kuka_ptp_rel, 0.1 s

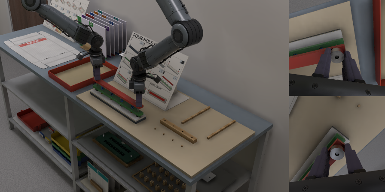R joints -5 57 -85 112 2 -54 -54, 35 -240 125, 0 0 -100, -65 -76 0, 35. L joints -40 17 -50 104 42 -58 -13, 30 91 127, 0 0 -100, 41 91 0, 27. Torso joints 736. Base. Camera -1023 -1422 1145, 58 62 -53, 74 -67 2

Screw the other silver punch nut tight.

R: GRIP(0.1)
L: GRIP(0.0)
